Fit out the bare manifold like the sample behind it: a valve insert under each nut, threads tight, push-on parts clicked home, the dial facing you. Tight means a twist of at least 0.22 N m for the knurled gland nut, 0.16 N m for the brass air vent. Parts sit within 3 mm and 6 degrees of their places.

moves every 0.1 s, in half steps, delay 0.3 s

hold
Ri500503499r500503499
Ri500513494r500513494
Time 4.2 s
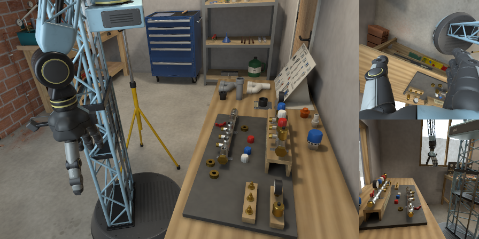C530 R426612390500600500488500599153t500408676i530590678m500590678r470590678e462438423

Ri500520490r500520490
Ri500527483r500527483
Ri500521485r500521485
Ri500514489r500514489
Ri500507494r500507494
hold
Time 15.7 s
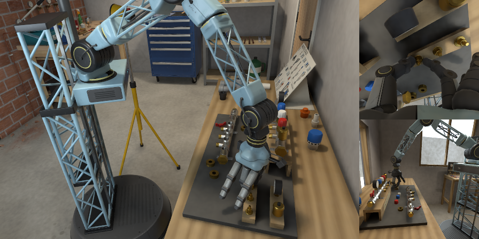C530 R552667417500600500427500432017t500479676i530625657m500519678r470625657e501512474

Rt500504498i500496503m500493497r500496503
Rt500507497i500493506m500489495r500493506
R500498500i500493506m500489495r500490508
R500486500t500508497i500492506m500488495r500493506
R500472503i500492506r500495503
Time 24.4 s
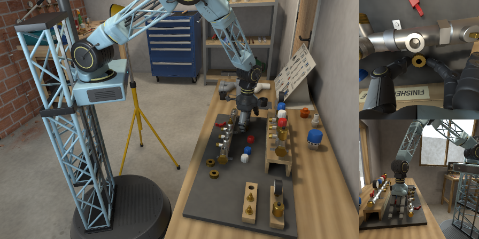C530 R569673520500600500546500589037t500469676i530623659m500529678r470624658e508510492

Rt500506498i500499501m500492498r500497502
Rt500509497i500494505m500488496r500493505
Ri500491507r500493505
R499500502t500509498i500491507m500488497r500495504
Ri500492506r500498502
Ri500492505
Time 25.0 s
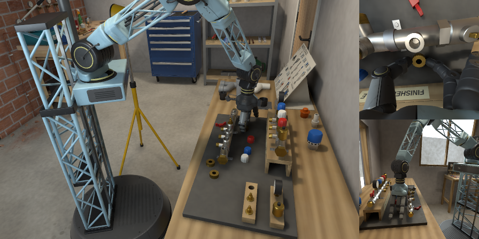C530 R569673520500600500546500589032t500471675i530619662m500526677r470614666e508510492

Ri500494504r500499501
Ri500495503m500488496
Ri500495503
hold
hold
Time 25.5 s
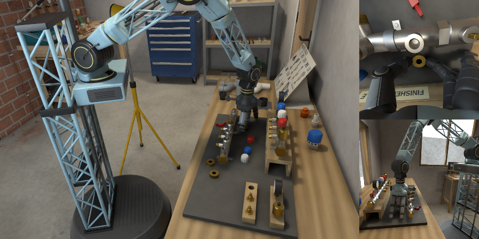C530 R569673521500600500546500589031t500472676i530607670m500526678r470610669e508510492

R500492500i500497501r500501499
R500478500
R500450500500494500500i500497501
R498420499500486500500i500496502
R495398497500466500500e449444461
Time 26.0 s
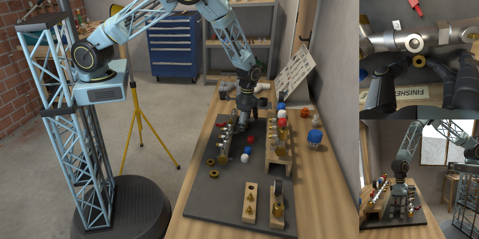C530 R569673521500600500546500589031t500472676i530602673m500526678r470606671e508510492

R487392491500438500500i500496502e441446446
R479398485502416501500
R471414479502408501500
R461432475502406501500
R456454469502404501500
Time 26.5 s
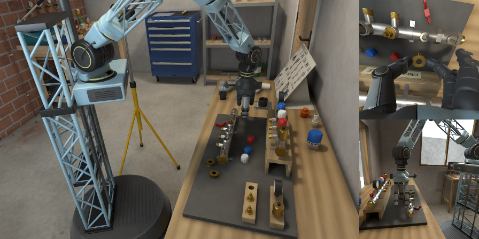C530 R568650519501600500516500599031t500472676i530596676m500526678r470603673e498499486

R453474466500402503500
R452490468499402502500e459508429
R453506469500402500500e466520430
R458516470500402500500
R467526477500408503500
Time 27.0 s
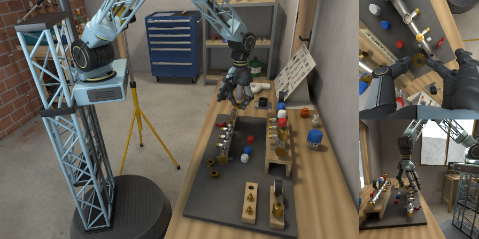C530 R557637512500600500436500577031t500472676i530595676m500526678r470603673e483492470

R479528488500420503500
R490524493500442500500
R495516497500464500500
R497510500500480500500
R500506500500490500500
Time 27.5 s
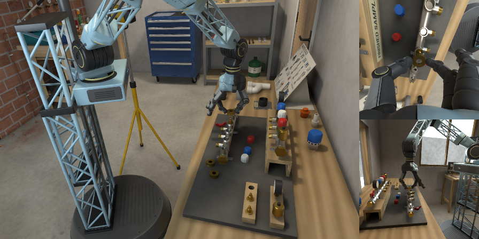C530 R549641507499600500401499514031t500472676i530595676m500526678r470603673e478498455

hold
hold
R499500502500500500500
hold
hold
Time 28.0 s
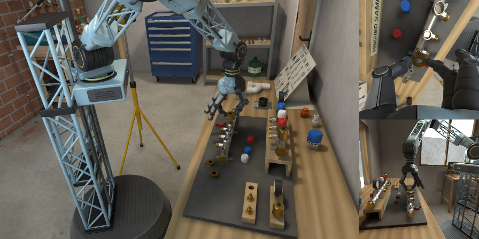C530 R548644506500600500400500495031t500472676i530595676m500526678r470603673e478501452

R500498500
hold
hold
R500498500
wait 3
R500508503
R500518503e511514498
R500526503e514518498
R502528501e514518498
R500528500e514516500
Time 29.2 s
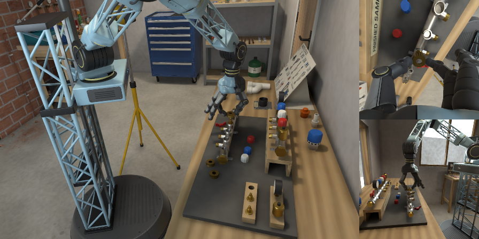C530 R548644507500600500400500495031t500472676i530595676m500526678r470603673e478501453

R500528500e513516499
R498526499e513516499
R499522502498502499500e512512501
R500512500498512499500e508502506
R500504500500526500500e504494512
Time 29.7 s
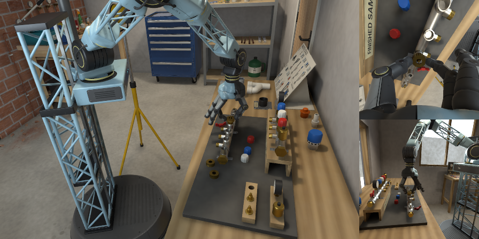C530 R549651507499600500400500495031t500472676i530595676m500526678r470603673e482505452

R500500500500552500500
R500500500500574500500
R502500501500588500500e507472535
R500500500500594500500
R500500500500598500500
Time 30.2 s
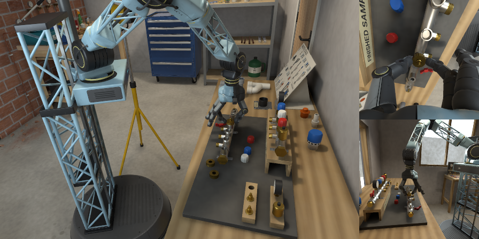C530 R549654507500600500401500514031t500471676i530595676m500526677r470603673e484505455

R500500500500598500500
R500500500500600500500e508474545
R500500500500600500500
R500500500500602500500
R500498500500604500500
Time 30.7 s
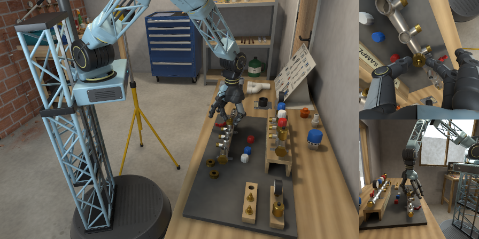C530 R549654507500600500443500582031t500471676i530595676m500525677r470603673e486498465

R500500500500606500500
R500500500500608500500e507480552
R500498500500608500500
R500498500500610500500
R500500500500612500500
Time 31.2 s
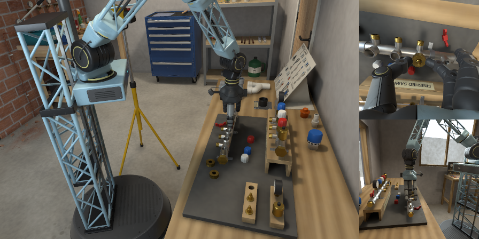C530 R549654507500600501531499595031t500471676i530595676m500526677r470603673e488491479

R500498500500614500500
R498498499500612500500
R497500500500612500500
R499500502500612500500
R499498502500614500500
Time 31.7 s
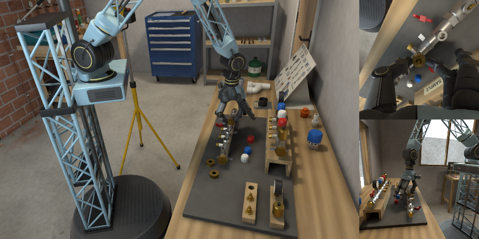C530 R549654506501600501593499536031t500471676i530595676m500526677r470603673e490486493

R499498502499614502500e506496553
R499498502499612502500
R499500502500612500500
R499500502500612500500
R498498503500612500500
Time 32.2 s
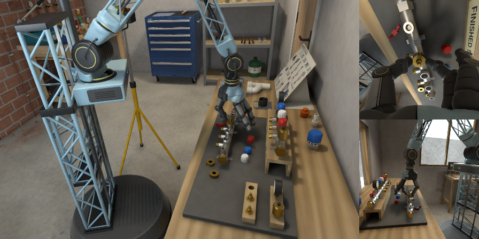C530 R549654506500600500574500433031t500472676i530595676m500526677r470603673e491484508

R498498503500612500500
R499500504497612500500
R500500503499614502500
R500498503500614500500
R499498502500612500500
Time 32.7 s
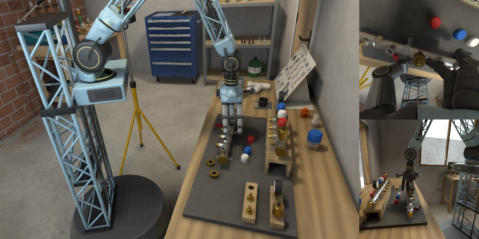C530 R548654507500600500483500401031t500472676i530595676m500526678r470603673e493485522

R499500502499610502500e506512558
R500500503499600502500
R500498503500588500500
R500498503500564500500
R499500502500542500500
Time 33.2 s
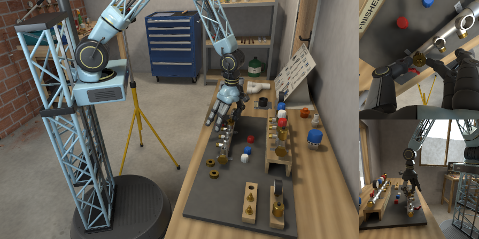C530 R549654507500600500408500461031t500472676i530595676m500526678r470603673e495488538

R499500502500520500500
hold
hold
R499498502500500500500t500505498m500490497r500504498
Rt500502499m500497499r500501499
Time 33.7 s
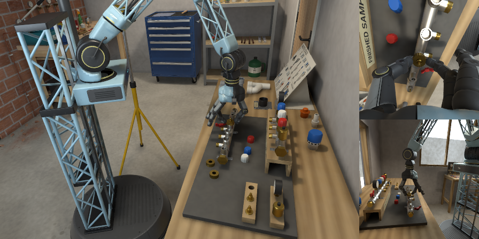C530 R549654507500600500401500512031t500472676i530595676m500526678r470603673e495490545

Rt500499500m500501500r500499500
R500498503r500499501
Rt500499500m500501500r500496502
R499498502500496500500m500501500
R498500499500486500500t500496500i500504498m500503500r500503498
